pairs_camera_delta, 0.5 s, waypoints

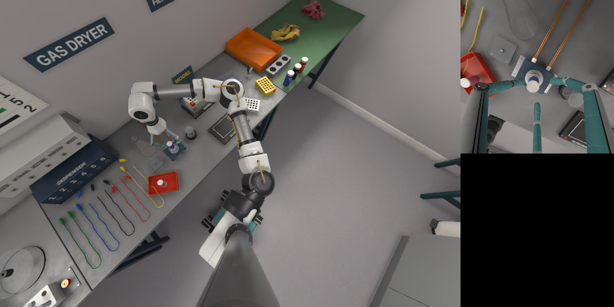R -333 -68 845, 0 36 93, 69 -68 26, 65, tips 0 -39 200, 34 19 199, -34 20 199. Camera 891, 0 -36 -93

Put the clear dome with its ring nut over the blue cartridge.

position x=+73 y=-82 z=+37 rotation rx=-0.1 ry=+0.1 rz=+0.0 grip=+2 thumb thumb_x=+0 thumb_y=-1 thumb_z=+0 index index_x=+1 index_y=+0 index_z=+0 middle middle_x=-1 middle_y=+0 middle_z=+0
